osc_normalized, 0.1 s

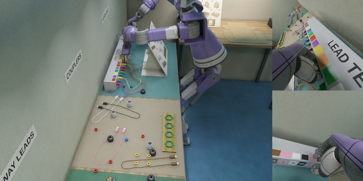R 495 -234 178, 1 -1 -100, 91 -41 1, 20, tips 15 29 125, 24 65 125, 6 64 125, -10 40 66. L 515 55 52, -2 -1 -100, 0 -100 1, 6, tips 21 -37 125, 23 -61 126, 3 -54 122, -10 -40 66. Base. Camera 258 1618 966, 9 -79 -60, -99 -11 -1

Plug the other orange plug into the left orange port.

[0.000, 0.000, 0.000, 0.000, 0.000, 0.000, 0.58, 0.000, 0.000, 0.000, 0.000, 0.000, 0.000, 0.000, 0.000, 0.000, 0.000, 0.000, 0.000, -0.028, 0.002, 0.000, 0.000, 0.000, 0.000, 0.46, -0.010, 0.009, -0.001, 0.001, -0.009, -0.001, 0.002, -0.011, 0.001, 0.000, 0.000, 0.000, 0.002, -0.001, -0.001]
